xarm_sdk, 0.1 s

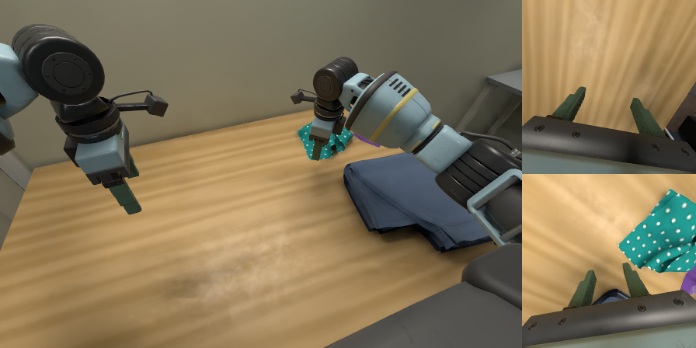R 620 -354 861, 9 -6 -99, 71 -69 11, 47. L 530 90 971, 0 1 -100, -100 -3 0, 77. Base. Head -20 46. Camera 200 -28 1283, 65 -24 -72, -35 -94 0
right.set_servo_cartesian([620.5, -353.9, 860.8, 173.7, -1.1, 45.9])
right.set_gripper_position(361)
left.set_servo_cartesian([530.0, 90.4, 971.1, 179.8, 0.4, -88.2])
left.set_gripper_position(598)
base.move(0.0, 0.0, 0.0)
head.move(-20.2, 45.9)

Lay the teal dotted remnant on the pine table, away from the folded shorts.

right.set_servo_cartesian([642.0, -378.9, 852.7, 175.1, -0.3, 37.3])
left.set_servo_cartesian([529.8, 90.2, 971.2, 179.8, 0.4, -88.2])
base.move(-0.2, 0.0, 0.0)
